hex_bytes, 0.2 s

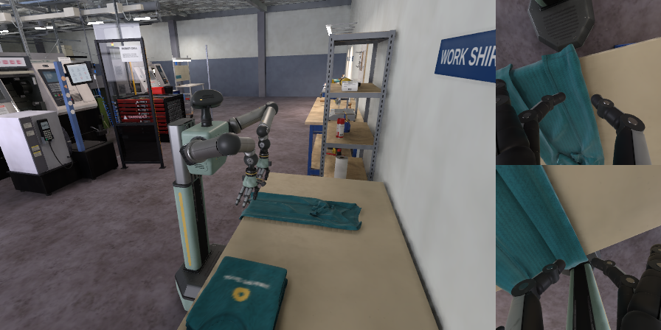R -4 705 1279, -2 100 -3, -60 -4 -80, 40, tips 0 -30 145, 23 102 129, 0 28 146, -23 102 129. L 75 704 1536, -4 100 -6, 59 8 81, 39, tips 0 29 145, 23 -102 129, 0 -28 147, -23 -103 129. Base. Camera 822, -1 36 93, 100 3 0

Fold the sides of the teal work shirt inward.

8FE7B76E58047F0977AFA80080080080080080080080080080080080070F86C7027D981997FAFD800800800800800800800800800800800800800800800
